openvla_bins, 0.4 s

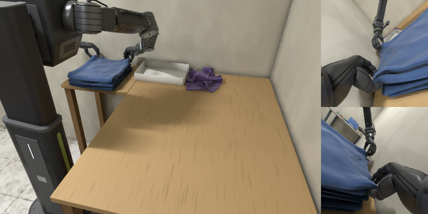R -209 -306 1483, -33 64 69, -74 -63 23, 22, tips 12 22 105, 18 56 105, 3 56 105, -11 57 102, -23 58 91. L -434 -336 1529, 40 75 53, -91 39 14, 23, tips 13 -21 105, 17 -57 105, 3 -57 105, -10 -57 102, -23 -59 92. Base. Camera 612, 0 -84 -54

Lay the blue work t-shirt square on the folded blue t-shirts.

130 128 126 128 128 128 98 128 125 128 128 131 128 128 130 128 128 130 128 128 130 128 125 127 127 128 128 128 102 128 131 128 128 126 128 128 126 128 128 125 128 128 125 128 128 128 128
